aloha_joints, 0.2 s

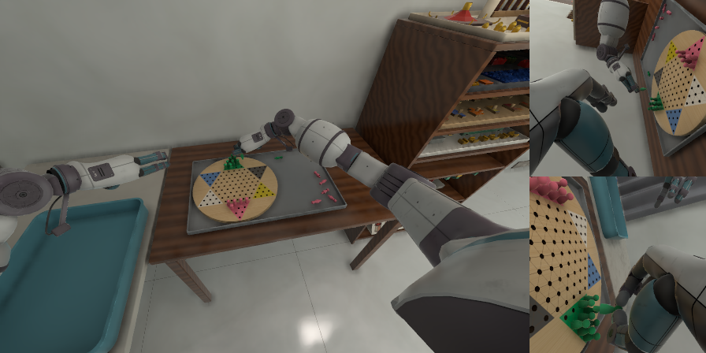R joints 66 42 -41 75 109 -56 -113, 858 -241 120, 62 29 -73, -22 95 20, 0, tips 24 43 133, 27 70 135, 9 56 78. L joints 63 51 -42 114 80 -40 -67, 731 113 266, 72 -24 -66, 12 97 -22, 119, tips 21 14 152, 30 -130 154, 6 -130 154. Torso joints 482. Base. Camera 187 -35 686, 62 -30 -72, -44 -90 0
[1.096, 0.899, -0.740, 1.997, 1.392, -0.692, -1.172, 1.00, 0.021, 0.014, 0.152, 0.030, -0.130, 0.154, 0.006, -0.130, 0.154, 1.145, 0.739, -0.715, 1.305, 1.904, -0.975, -1.979, 0.00, 0.024, 0.043, 0.133, 0.027, 0.070, 0.135, 0.009, 0.056, 0.078, 0.482, 0.000, 0.000, 0.000]

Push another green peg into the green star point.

[1.095, 0.898, -0.741, 1.997, 1.392, -0.692, -1.172, 1.00, 0.021, 0.013, 0.152, 0.030, -0.130, 0.154, 0.006, -0.130, 0.154, 1.087, 0.704, -0.680, 1.345, 1.863, -0.881, -2.235, 0.00, 0.026, 0.053, 0.129, 0.029, 0.060, 0.130, 0.009, 0.056, 0.078, 0.482, 0.000, 0.000, 0.000]
